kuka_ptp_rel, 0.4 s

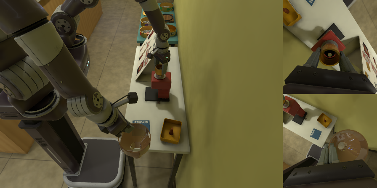R joints 26 -7 46 119 69 25 53, 359 -237 351, 36 27 -90, 58 -81 -1, 6. L joints 7 49 16 87 0 28 28, 491 239 219, -1 0 -100, -57 82 0, 59. Torso joints 857. Base. Camera 428 -558 862, -4 68 -73, 100 4 -3

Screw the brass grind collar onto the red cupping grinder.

R: GRIP(0.0)
L: PTP_REL {A1 0.01, A2 0.69, A3 0.22, A4 -0.60, A5 0.17, A6 -0.25, A7 10.82}
L: GRIP(48.5)
